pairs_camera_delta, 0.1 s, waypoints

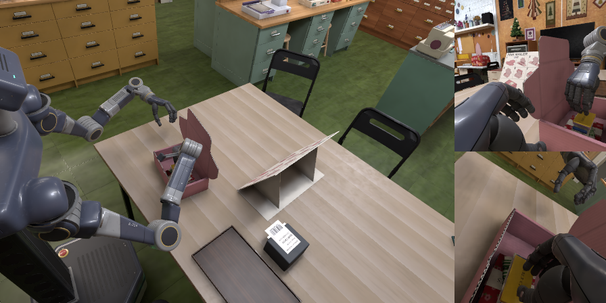R -211 62 1180, -11 70 71, -38 -69 62, 22, tips 15 27 125, 21 65 126, 4 65 126, -12 64 122, -27 65 109. L -291 -141 1279, 24 97 1, -92 23 31, 45, tips 15 -17 125, 21 -77 125, 4 -77 125, -12 -78 122, -27 -80 110. Base. Camera 992, 11 -69 -71

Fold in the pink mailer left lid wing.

R: position x=+0 y=+1 z=-1 rotation rx=+0.2 ry=+1.2 rz=+1.0 grip=-5 thumb thumb_x=+0 thumb_y=+3 thumb_z=+0 index index_x=+0 index_y=-2 index_z=+0 middle middle_x=+0 middle_y=-2 middle_z=+0 ring ring_x=+0 ring_y=-2 ring_z=+0 little little_x=+0 little_y=+0 little_z=+0 | L: position x=+20 y=-6 z=+9 rotation rx=-5.0 ry=-7.5 rz=-1.2 grip=+1 thumb thumb_x=+0 thumb_y=+1 thumb_z=+0 index index_x=+0 index_y=+0 index_z=+0 middle middle_x=+0 middle_y=+0 middle_z=+0 ring ring_x=+0 ring_y=+0 ring_z=+0 little little_x=+0 little_y=+0 little_z=+0 | base forward=+0 left=+0 turn_left=+0.0
